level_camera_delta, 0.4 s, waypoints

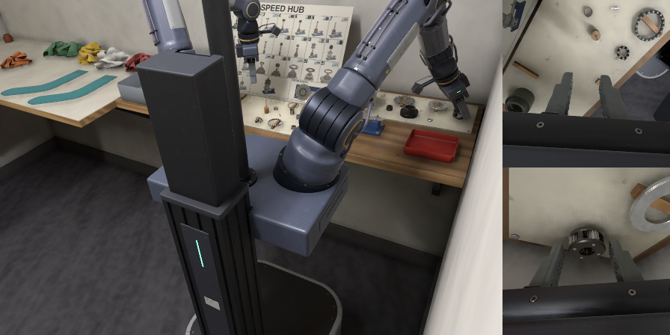R 597 628 1090, 50 87 0, 1 0 100, 53. L -43 524 1242, 0 100 0, 3 0 -100, 31. Base. Camera 1501, -5 58 81, 100 9 0

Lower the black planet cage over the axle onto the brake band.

R499499500500500500447 B500500500
